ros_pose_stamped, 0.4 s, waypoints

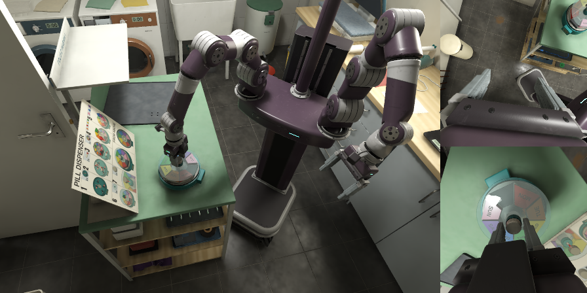R 447 -294 103, -1 1 -100, 100 7 0, 41. L 350 259 308, 33 -28 -90, -64 -77 1, 94. Base. Camera 912 165 1009, -54 -30 -79, -54 84 4
right_pose: {position: {x: 0.4472, y: -0.2941, z: 0.1028}, orientation: {x: -0.680, y: -0.733, z: -0.001, w: 0.005}}
right_gripper: {position: 0.0405}
left_pose: {position: {x: 0.3503, y: 0.2593, z: 0.3077}, orientation: {x: 0.918, y: -0.329, z: 0.208, w: 0.081}}
left_gripper: {position: 0.0940}
base: {forward: 0.0000, left: 0.0000, turn_left: 0.000}

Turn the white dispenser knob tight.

right_pose: {position: {x: 0.4469, y: -0.2941, z: 0.1027}, orientation: {x: -0.682, y: -0.731, z: -0.001, w: 0.005}}
right_gripper: {position: 0.0005}
left_pose: {position: {x: 0.3505, y: 0.2594, z: 0.3076}, orientation: {x: 0.918, y: -0.329, z: 0.208, w: 0.080}}
base: {forward: 0.0004, left: 0.0003, turn_left: 0.000}
